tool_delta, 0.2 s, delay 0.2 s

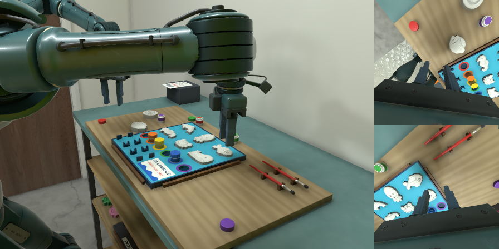R 101 320 706, 0 100 -1, 21 -1 -98, 36. L -232 300 940, 1 100 0, 97 -1 -24, 35. Base. Camera 431, 0 38 93, 100 -1 0

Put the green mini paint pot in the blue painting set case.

R551406508500501507500 L547424495501501500500 B500500500
